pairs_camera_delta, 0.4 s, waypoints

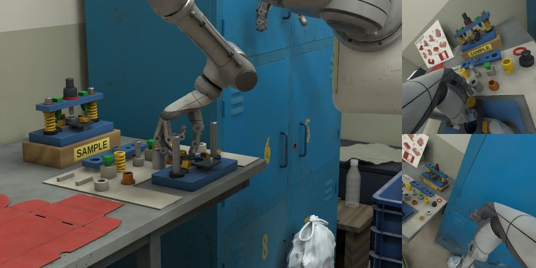R 210 -289 1754, 8 99 10, -84 1 54, 104, tips 9 -10 133, 25 112 135, 7 113 135, -11 113 131. L -46 37 1536, 1 97 25, 100 -1 -2, 33, tips 14 -26 134, 26 -75 136, 7 -75 135, -11 -43 71. Camera 466, -1 -97 -25

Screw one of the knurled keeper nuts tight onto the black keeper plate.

R: position x=+1 y=+0 z=+0 | L: position x=+1 y=+0 z=+0 rotation rx=-0.2 ry=+0.2 rz=+0.3 grip=-11 thumb thumb_x=+1 thumb_y=-6 thumb_z=+0 index index_x=+0 index_y=+6 index_z=+0 middle middle_x=+0 middle_y=+6 middle_z=+0 ring ring_x=+0 ring_y=+0 ring_z=+0
